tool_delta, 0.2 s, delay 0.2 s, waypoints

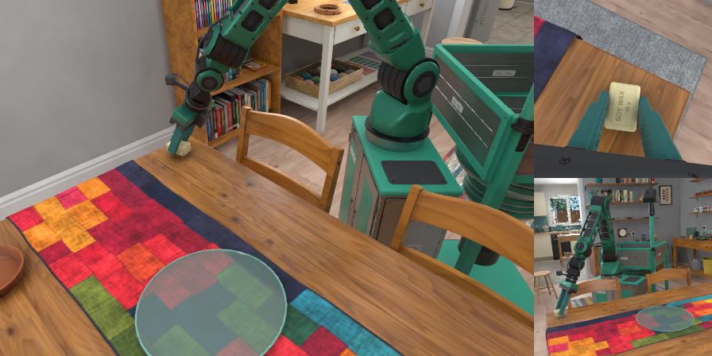R -259 618 1004, -43 88 21, 43 0 90, 39. Camera 649, 0 59 81, 100 0 0

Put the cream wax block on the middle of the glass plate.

R494457430507500488461
